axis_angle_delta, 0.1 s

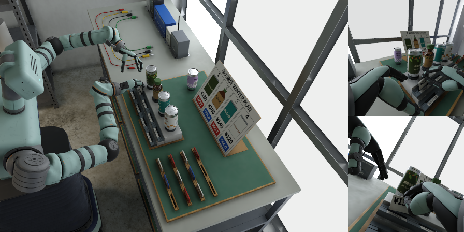R 584 184 77, 59 27 -76, 80 -20 56, 0, tips 16 55 91, 19 62 106, 3 61 106. L 579 273 115, -18 -69 -71, -97 26 0, 74, tips 13 5 105, 18 -80 107, 4 -84 106. Base. Camera 357 -796 1089, 25 58 -78, 93 -35 4

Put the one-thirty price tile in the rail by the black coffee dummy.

right position: 0.0 0.1 -0.5; rotation: 0.47 -0.54 -0.69 0.8; gripper: 0.0; thumb: 0.1 0.4 -0.3; index: 0.0 -0.5 -0.1; middle: 0.0 -0.3 -0.1
left position: 0.0 0.0 0.0; gripper: 7.5; thumb: 0.0 0.0 0.0; index: 0.0 -0.4 -0.1; middle: 0.0 0.0 0.0
base: 0.0 0.0 0.0
